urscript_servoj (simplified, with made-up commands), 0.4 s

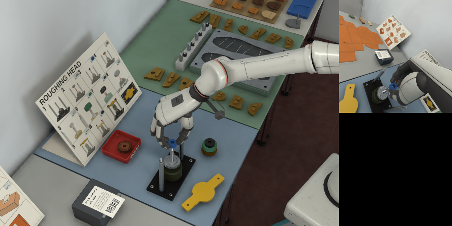R joints -24 8 110 22 37 -59, 556 313 191, 0 1 -100, 63 78 1, 19, tips 21 46 176, 34 86 177, 8 86 178, -15 61 79, -31 60 72. Torso joints 472. Base. Camera -92 1006 1350, 47 -49 -73, -72 -69 0
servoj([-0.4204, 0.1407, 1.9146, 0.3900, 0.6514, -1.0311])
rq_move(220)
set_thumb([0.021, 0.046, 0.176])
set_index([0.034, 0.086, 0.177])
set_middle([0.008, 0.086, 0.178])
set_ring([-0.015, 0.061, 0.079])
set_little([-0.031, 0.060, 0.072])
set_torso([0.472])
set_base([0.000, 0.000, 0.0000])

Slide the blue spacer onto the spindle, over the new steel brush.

servoj([-0.4273, 0.1483, 1.9311, 0.4026, 0.6193, -1.0322])
rq_move(248)
set_thumb([0.022, 0.058, 0.173])
set_index([0.033, 0.080, 0.176])
set_middle([0.008, 0.080, 0.175])
set_ring([-0.015, 0.062, 0.079])
set_base([0.000, 0.000, -0.0003])
